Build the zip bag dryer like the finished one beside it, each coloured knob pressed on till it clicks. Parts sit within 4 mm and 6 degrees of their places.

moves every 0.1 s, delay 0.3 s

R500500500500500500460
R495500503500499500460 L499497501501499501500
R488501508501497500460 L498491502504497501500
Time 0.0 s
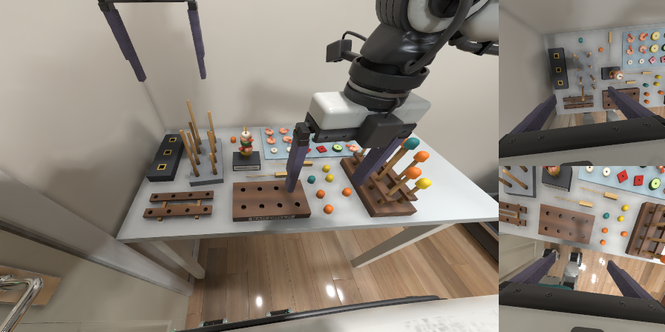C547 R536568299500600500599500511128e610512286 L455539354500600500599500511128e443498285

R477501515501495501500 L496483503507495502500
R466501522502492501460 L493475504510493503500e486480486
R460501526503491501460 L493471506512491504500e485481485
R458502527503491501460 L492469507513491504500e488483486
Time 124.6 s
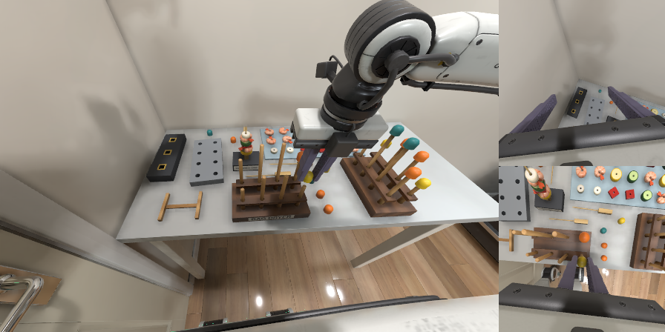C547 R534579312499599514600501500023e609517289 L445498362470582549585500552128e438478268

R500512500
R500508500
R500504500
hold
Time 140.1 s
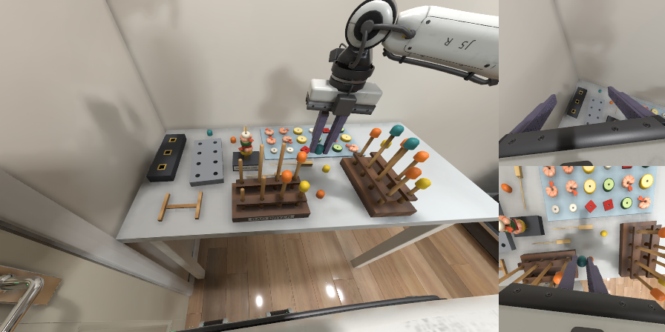C547 R546576335500600500599500484023e608520291 L445498362470582549585500552128e438478268

R461471486500493500500
R464474487500494500500
R474486490500495501500
R485499494
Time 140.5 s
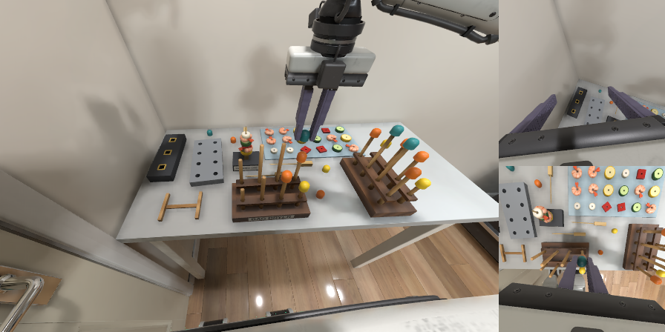C547 R528560328501600501600499496023e594509296 L445498362470582549585500552128e438478268

R494503498499499501500
hold
hold
hold
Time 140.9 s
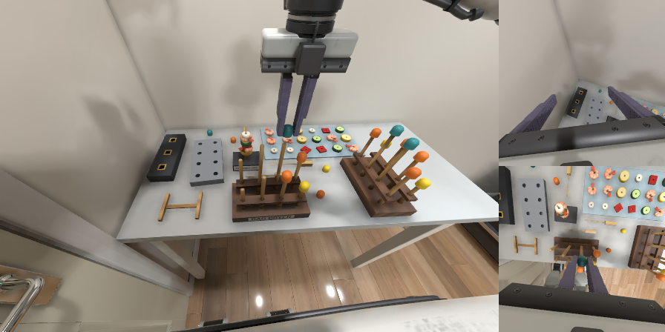C547 R520557325500600500600500500023e588507298 L445498362470582549585500552128e438478268

R500506500
R500512500
R501514500
R500513500
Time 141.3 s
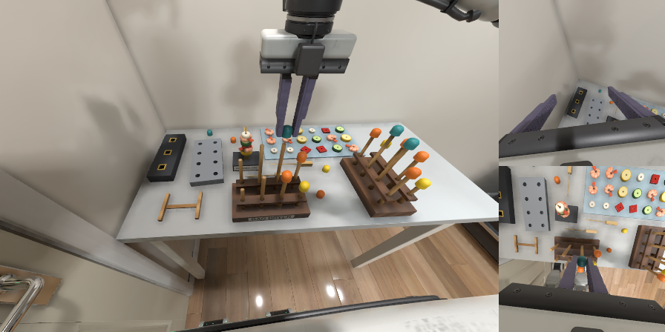C547 R520558325500600500600500501023e588508298 L445498362470582549585500552128e438478268

R500511500
R500508500e501499499
Re501496498
hold
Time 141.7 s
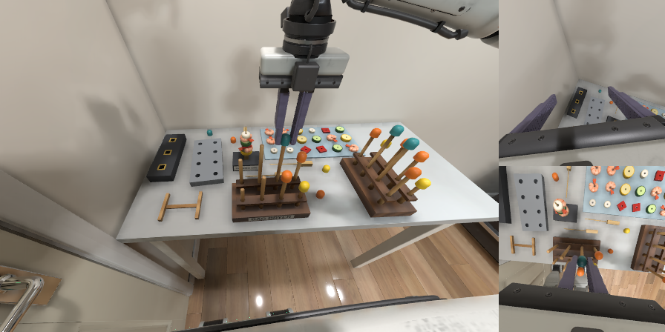C547 R520563325500600500600500501023e589511299 L445498362470582549585500552128e438478268

hold
hold
R500503500
R500506500
R500507500
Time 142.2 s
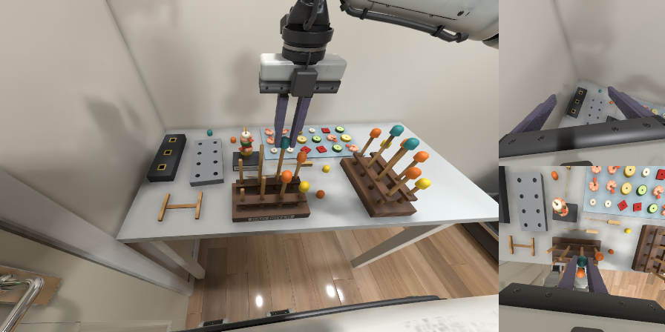C547 R520564325500600500600500501023e589510298 L445498362470582549585500552128e438478268

R500509500
R501512500500500499500
R501514500
hold
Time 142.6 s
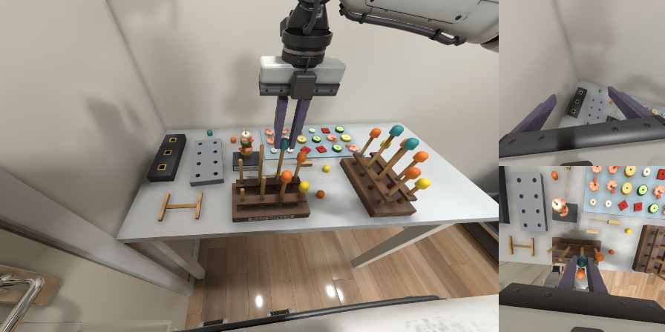C547 R520565325499600501600501501023e590510299 L445498362470582549585500552128e438478268

R501513500
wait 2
R502510500
R502506500
R502503500
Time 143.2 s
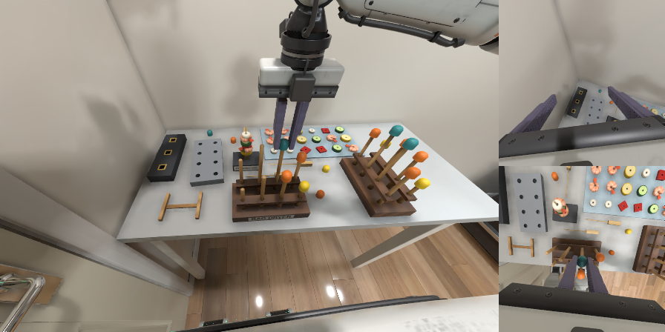C547 R520566325500600502600500500023e590511299 L445498362470582549585500552128e438478268

R502501500499500499517
R502500500
hold
hold
hold
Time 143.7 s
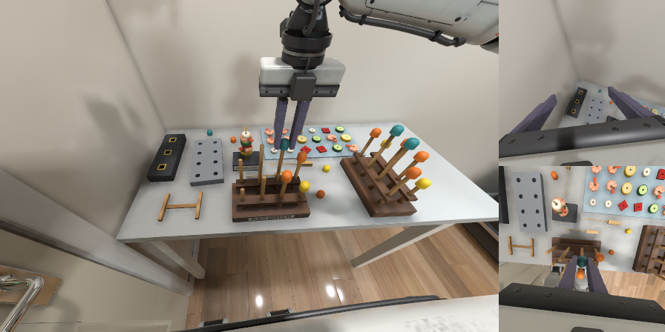C547 R520566325500600501600500500023e590510299 L445498362470582549585500552128e438478268

hold
R500498500
R500490500
R502481501
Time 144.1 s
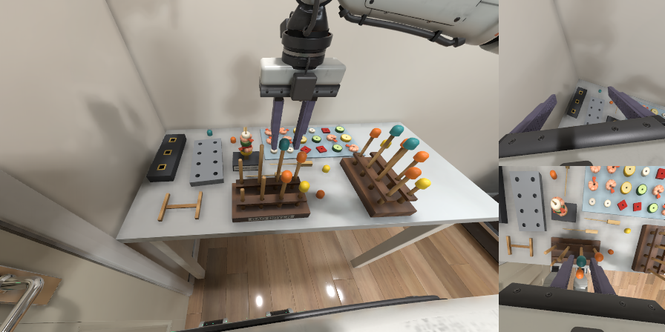C547 R521566325500600500600500500040e590510299 L445498362470582549585500552128e438478268

R513478507501500500500
R527482514502500500500
R537497519503500500500
R542512522504500500500
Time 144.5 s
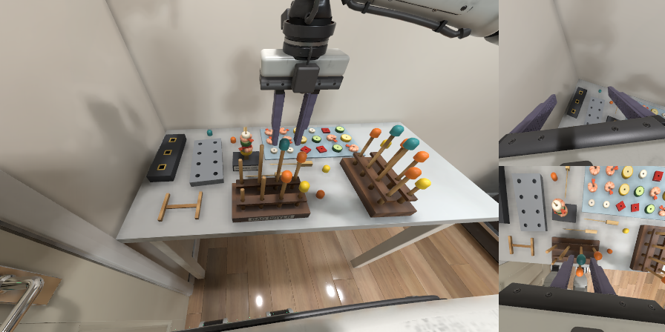C547 R522560325501600501600499501040e590508297 L445498362470582549585500552128e438478268

R544519523504500500500
R545519523504500500500e528514486
R544520523504500500500e525513486
R542522522503500499500e522515487
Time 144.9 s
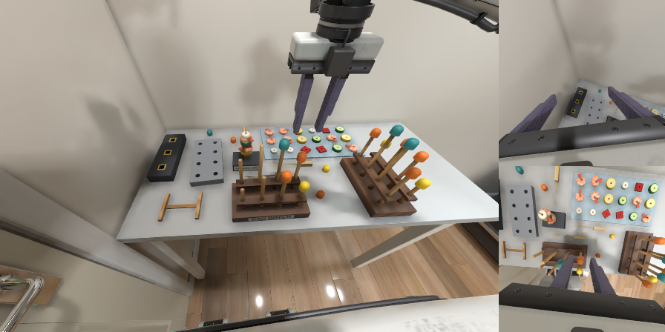C547 R538561334500600506600500500040e602513293 L445498362470582549585500552128e438478268

R539528520503500499500e519516488
R534534519503500500500
R527540515503500500500
R520546510
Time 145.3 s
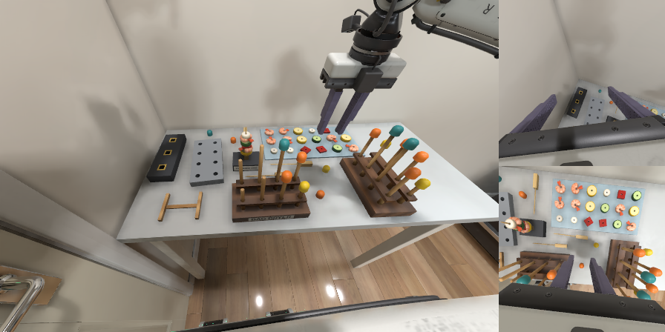C547 R558570344500599510600500501040e613520287 L445498362470582549585500552128e438478268

R512550506
R506549503501500500500
R502539501
R500526500
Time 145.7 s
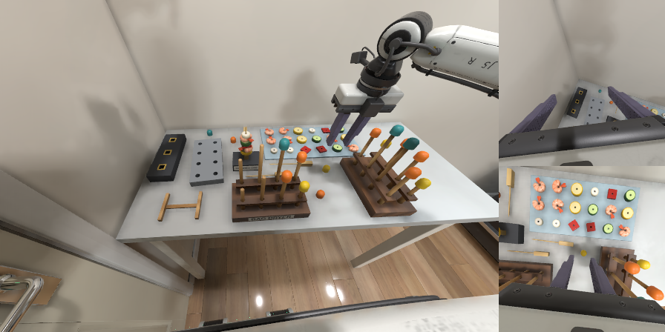C547 R569589350500599513600500501040e617529284 L445498362470582549585500552128e438478268

R499513500
hold
hold
hold
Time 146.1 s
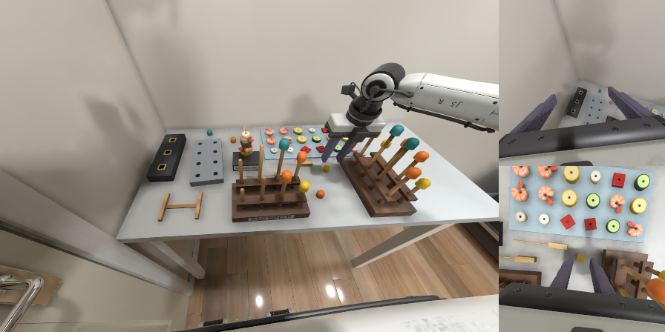C547 R569604351500599514600500501040e618533284 L445498362470582549585500552128e438478268

R500504500
R500510500e499499501
R500516500
R500518500
R500517499
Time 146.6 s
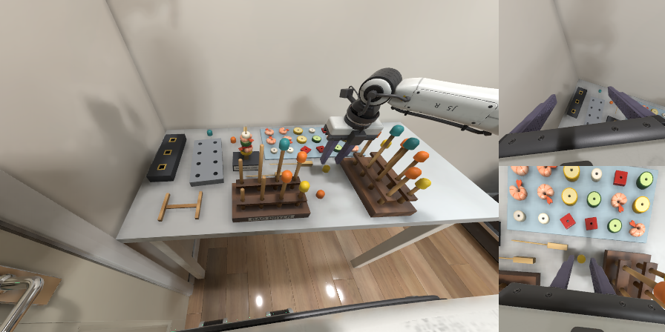C547 R569606350500599514600500501040e618533284 L445498362470582549585500552128e438478268

R500513499
hold
R500502500
hold
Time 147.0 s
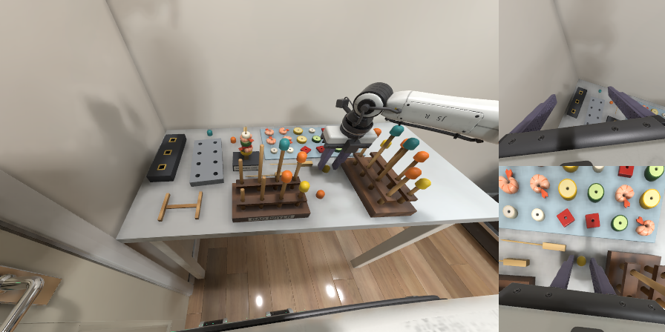C547 R569614350500599514600500501040e617535284 L445498362470582549585500552128e438478268

R500500500500500500460
hold
hold
hold
hold
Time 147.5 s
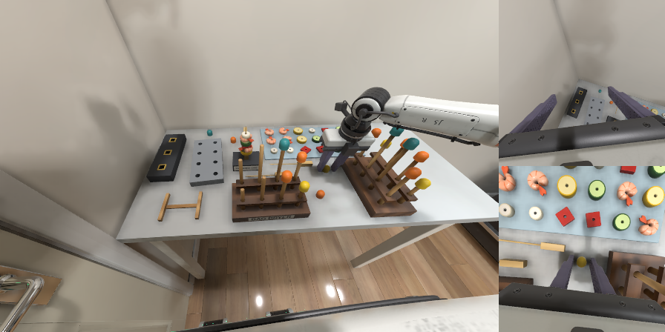C547 R569615350500599514600500501040e617536284 L445498362470582549585500552128e438478268

hold
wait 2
R500490500
R500477500
R500463500
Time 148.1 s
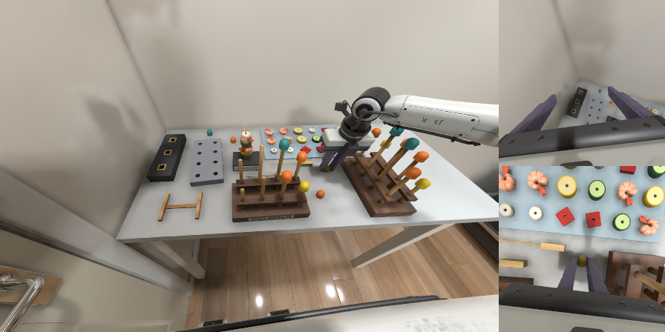C547 R569615350500599514600500501023e617536284 L445498362470582549585500552128e438478268

R499452499
R498448498
R497448495
R491451488e498480498
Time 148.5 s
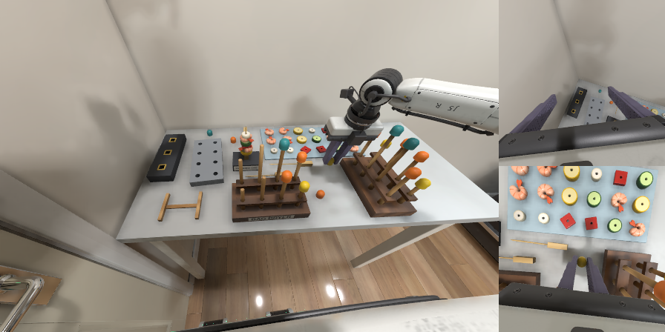C547 R569599350500599515600500501023e618531283 L445498362470582549585500552128e438478268

R484456480
R477466472
R472476465
R469485461
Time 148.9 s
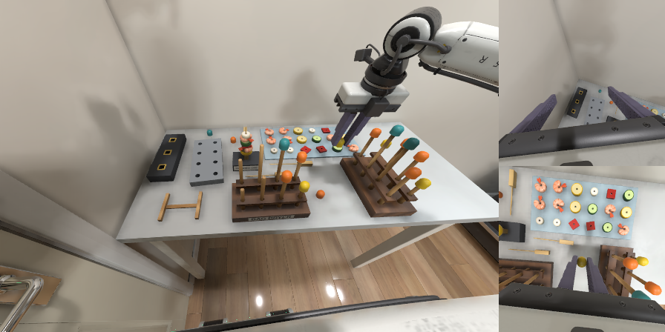C547 R565577345500599515600500501023e617523282 L445498362470582549585500552128e438478268

R466492461
R463495463
R459495466e483485512
R455495471e475482516
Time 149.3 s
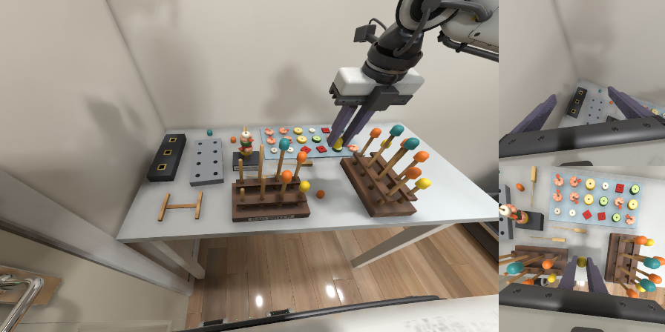C547 R552569328501599515600499501023e616519283 L445498362470582549585500552128e438478268

R453496475e468484520
R451496481e462484521
R449495487e457483520
R448495491
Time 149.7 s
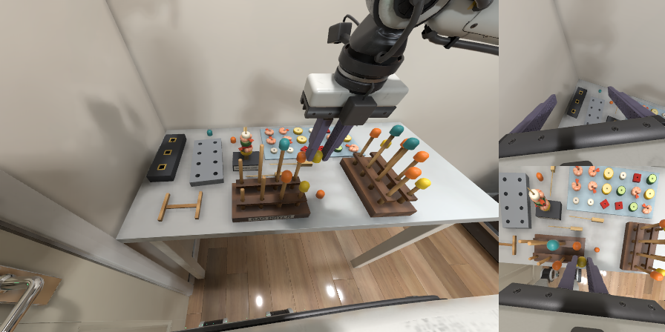C547 R532567315501599515600499501023e605511290 L445498361470582549585500552128e438478268

R448497493
R452504494
R459512495
R472520497
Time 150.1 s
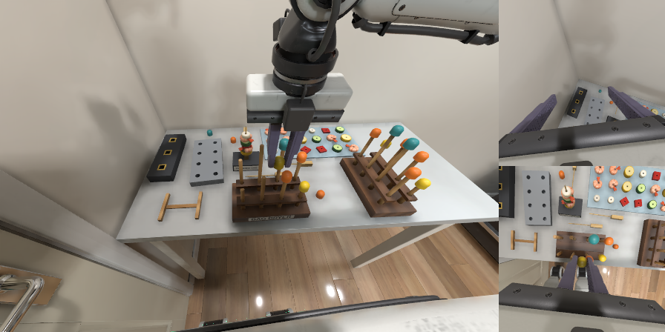C547 R510565310501599514600499500023e584505299 L445498362470582549585500553128e438478268

R484525498e486506505
R493525500
R498521500
R500512500
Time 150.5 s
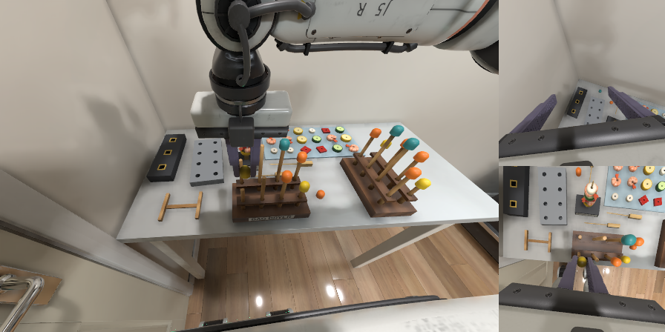C547 R496573309501599514600499500023e571506302 L445498362470582549585500552128e438478268

hold
hold
R500505501
R500510502
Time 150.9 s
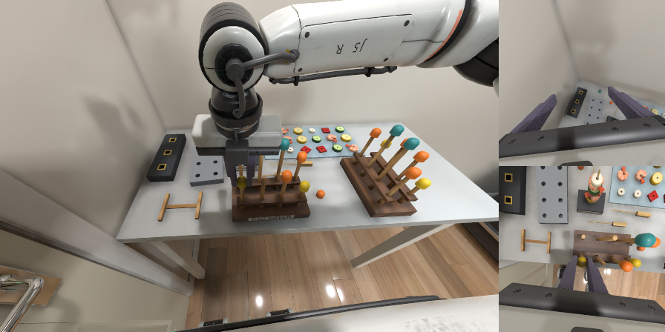C547 R495579309500599514600500501023e570509303 L445498362470582549585500552128e438478268

R500513502
R500512501
R500509500
R500507500
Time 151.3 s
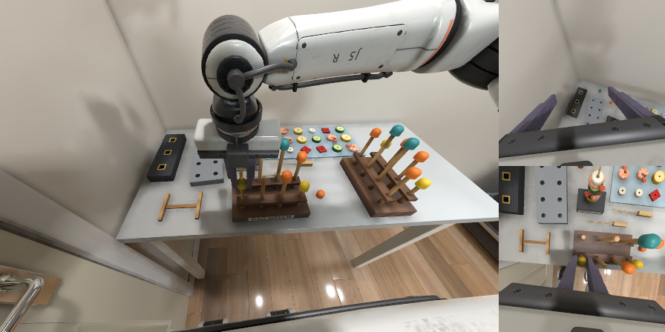C547 R495583309500599514600500501023e570511304 L445498362470582549585500552128e438478268

R500504500
hold
hold
R500503500
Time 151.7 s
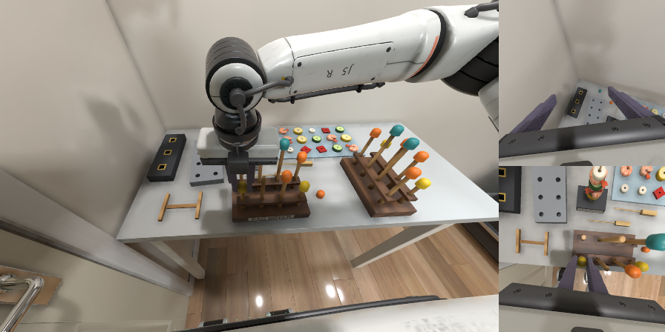C547 R495586309500599514600500501023e570512305 L445498362470582549585500552128e438478268

R501506500
R501508500
R500508500
R500511500
R501514500
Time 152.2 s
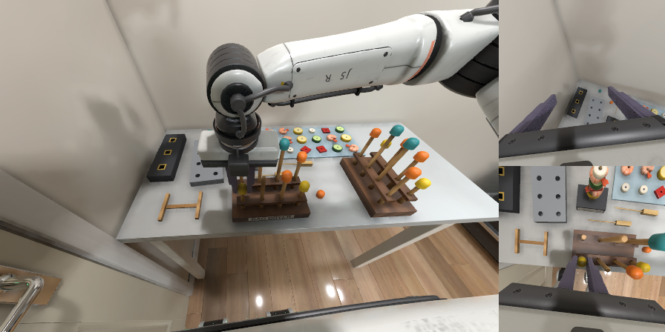C547 R496587309500599514600500501023e570513305 L445498362470582549585500552128e438478268

hold
hold
hold
R502509499
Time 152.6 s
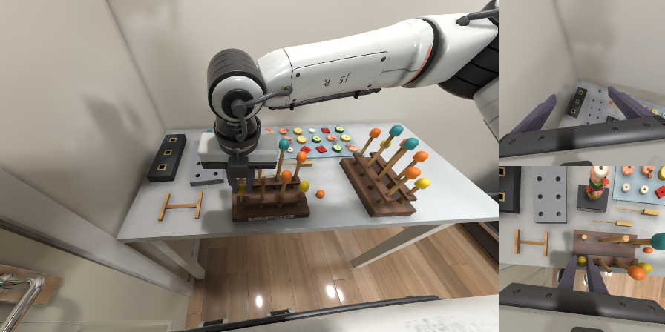C547 R495588310499599515600501501023e570514306 L445498362470582549585500552128e438478268

R502506499
R502503499
R502501499499500499517
R501500500
R501500500
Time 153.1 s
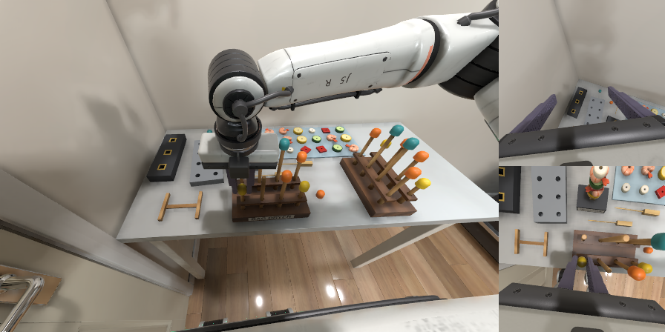C547 R495588309499599515600501501023e570513305 L445498362470582549585500552128e438478268

hold
hold
R500500500
R500499500
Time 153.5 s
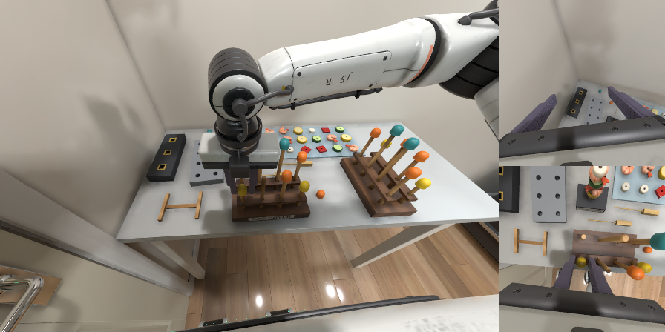C547 R496588309500599514600500501040e570513305 L445498362470582549585500552128e438478268

R500490500
R501479500
R506467498500499500500
R513459496500498500500
R527466492500497500500e527484487
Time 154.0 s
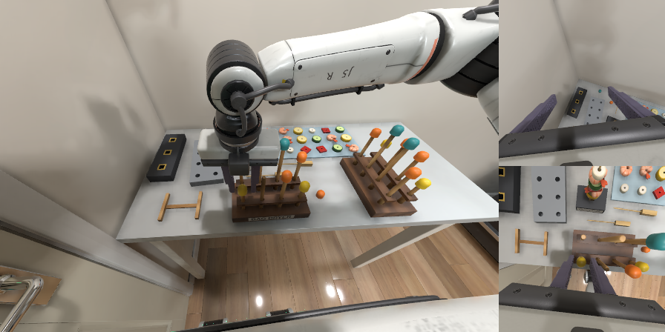C547 R496583309500599514600500501040e571511304 L445498362470582549585500552128e438478268

R540478488500497500500
R547489488500496500500
R549497490499495499500
R550500496499495499500
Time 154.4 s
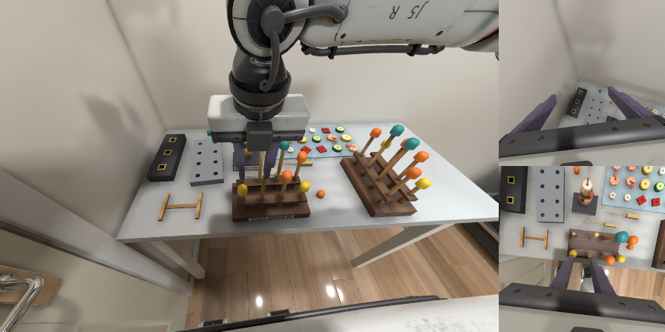C547 R507569306499599515600500505040e583505299 L445498362470582549585500552128e438478268

R550500504499496499500e548513475
R549500514499496499500
R546500522500495499500
R542503528500495499500
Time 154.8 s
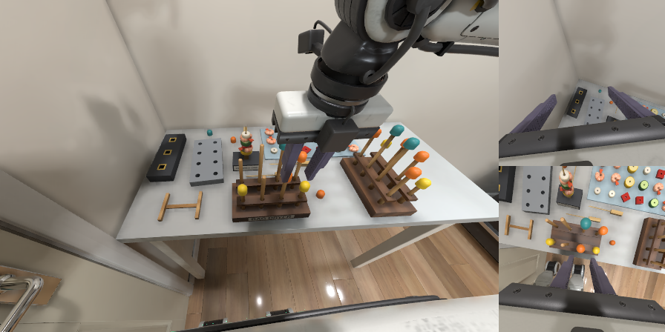C547 R529568304498599514599500512040e605511289 L445498362470582549585500552128e438478268

R537507532500496499500
R532520530500497499500
R526532525500497499500
R517542516
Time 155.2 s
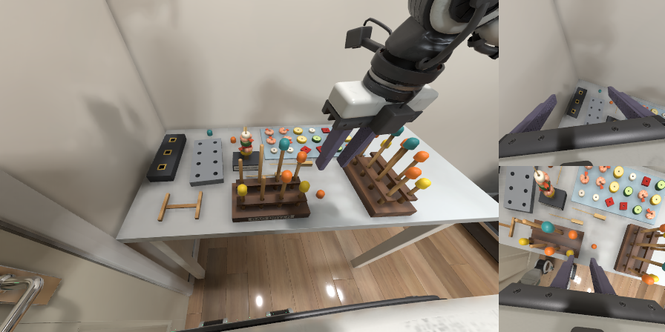C547 R548569316497599514598500519040e618519280 L445498362470582549585500552128e438478268

R507548507501499500500e507514494
R502551502
R500549501
R500539500
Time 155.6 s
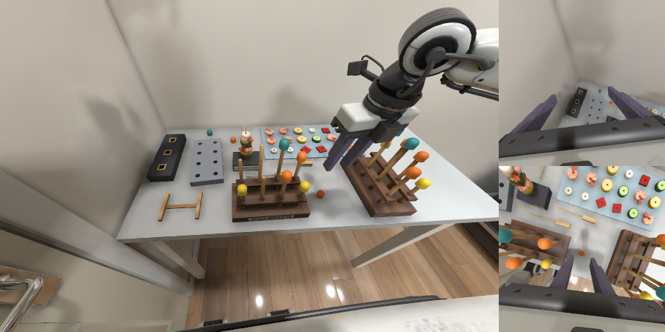C547 R556587323497599513597500522040e623527277 L445498362470582549585500552128e438478268

R500526500
R499512500
R499503500
hold
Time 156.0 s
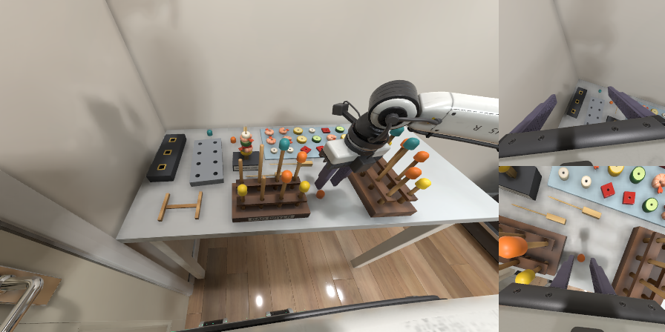C547 R556604323497599513597500522040e623533277 L445498362470582549585500552128e438478268

hold
R500505499
R501510499500501500500
R501516499
R500519499
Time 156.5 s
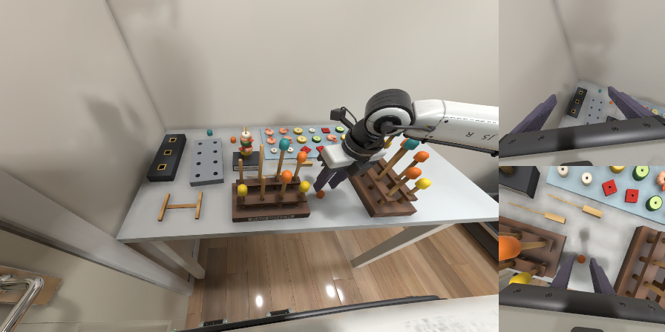C547 R556605324497599514597500522040e623534277 L445498362470582549585500552128e438478268

R500517499
R500512500
R500506500
hold
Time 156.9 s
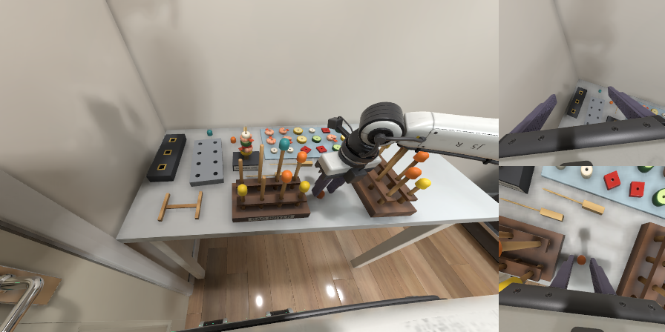C547 R556612323497599514598500522040e623536277 L445498362470582549585500552128e438478268

R500500500
R500500500500500500460
hold
hold
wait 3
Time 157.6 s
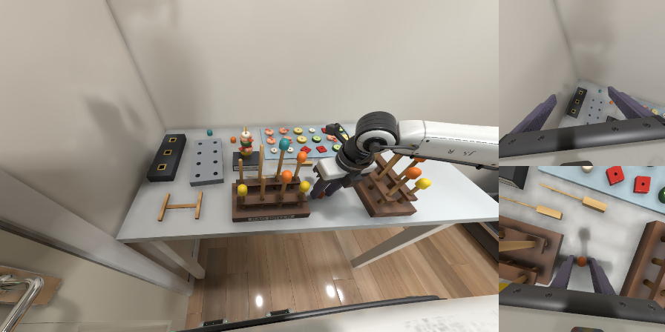C547 R556615323497599514598500522040e623537277 L445498362470582549585500552128e438478268

hold
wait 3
R500490500
R500478500
R500463500
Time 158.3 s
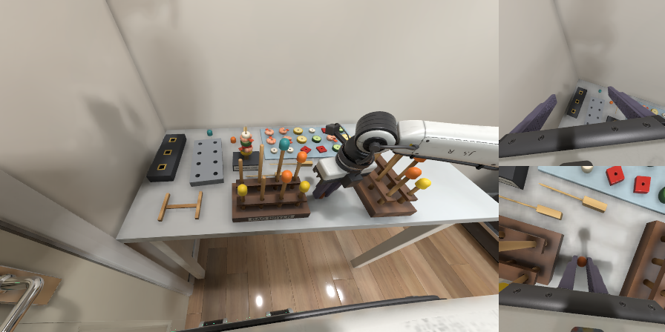C547 R556615323497599514598500522023e623537277 L445498362470582549585500552128e438478268

R500452500e500481498
R500448500
R498448500
R493449498499501500500
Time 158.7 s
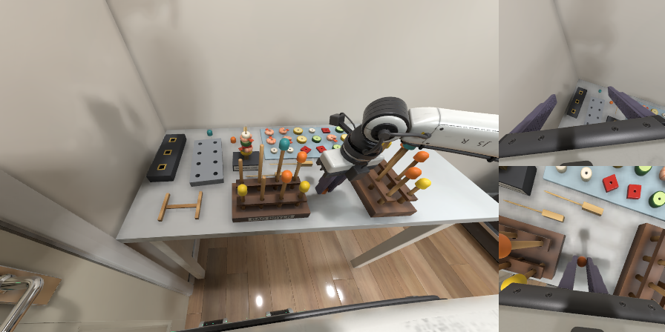C547 R556602323497599514598500522023e624531276 L445498362470582549585500552128e438478268

R487451497500502500500
R476458494500503500500
R465466490500504500500e474475521
R456478488500505500500e468475524
